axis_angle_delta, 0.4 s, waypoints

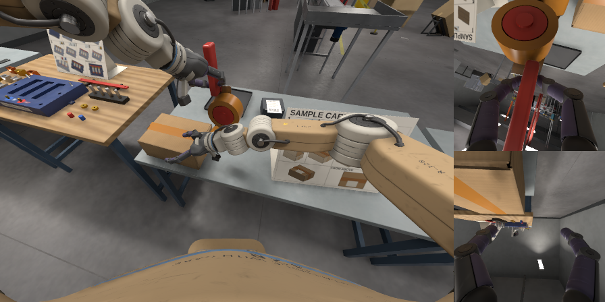R 440 176 174, 28 84 -47, -95 31 0, 104, tips 0 -60 146, 0 60 147. L 523 38 360, 60 -45 -66, 29 89 -35, 16, tips 0 17 145, 0 -16 146. Base. Head 0 52. Camera 100 2 590, 61 0 -79, 0 -100 0

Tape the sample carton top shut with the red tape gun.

right position: -0.1 -0.1 0.1; rotation: 0.73 -0.69 0.04 0.2; gripper: 10.4; thumb: 0.0 0.0 0.1; index: 0.0 0.0 0.0
left position: -0.2 -0.2 0.2; rotation: -0.62 -0.53 -0.58 0.1; gripper: 0.1; thumb: 0.0 -2.9 -1.5; index: 0.0 4.2 -3.0
base: 0.0 0.0 0.0
head: -0.2 0.1
